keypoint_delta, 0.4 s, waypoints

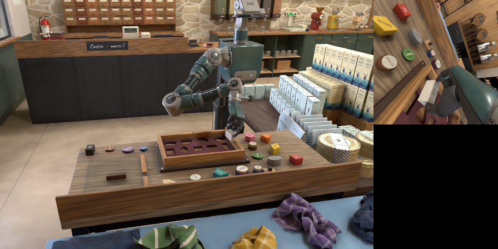R 216 592 1271, -37 92 -15, 35 -1 -94, 35, tips 16 13 124, 16 81 125, 6 45 63, -10 42 56, -22 41 51. Base. Camera 699, 0 40 92, 100 -1 0

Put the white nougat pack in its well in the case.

R486532511503498503481499528t502526495i502473495m500500500r500500500l500500500 B500500500
